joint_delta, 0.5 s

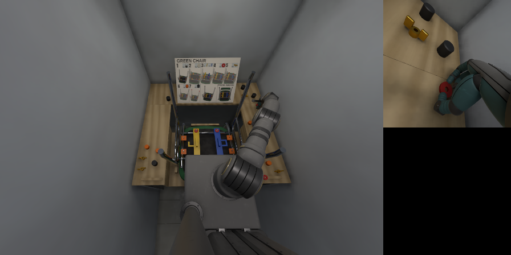R joints 34 87 -3 35 19 24 -22, 604 -341 137, -2 1 -100, 90 -43 -3, 13, tips 14 20 90, 15 55 91, 5 37 61. Torso joints 580. Base. Head 0 62. Camera 4 158 913, 47 0 -88, 0 -100 0

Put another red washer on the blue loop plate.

R500476501528500498498487t500503499i501496499m500500496
